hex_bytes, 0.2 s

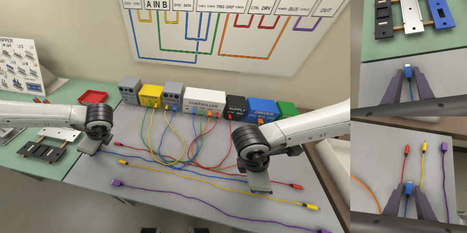R 292 479 126, 49 86 -10, -21 0 -98, 30. L -326 483 260, -49 87 11, 22 0 98, 30. Base. Head 0 48. Camera 500, 0 74 67, 100 0 0

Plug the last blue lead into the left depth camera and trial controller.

8018008007FA7E97FEFF580080180081A7FD80BFFF800800800800800
